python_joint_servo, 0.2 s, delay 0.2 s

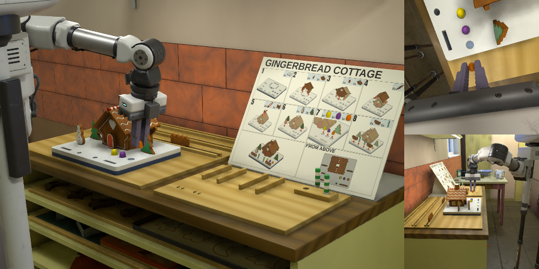R joints -49 112 84 131 74 92 -158, 584 -70 940, 5 22 -97, 97 -23 0, 13. Torso joints 587. Base. Camera -602 -1051 1360, 80 54 -26, 55 -83 -2
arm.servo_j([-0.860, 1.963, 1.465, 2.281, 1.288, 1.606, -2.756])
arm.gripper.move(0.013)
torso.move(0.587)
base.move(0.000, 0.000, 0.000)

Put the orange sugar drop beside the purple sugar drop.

arm.servo_j([-0.944, 1.919, 1.539, 2.296, 1.386, 1.583, -2.729])
arm.gripper.move(0.008)
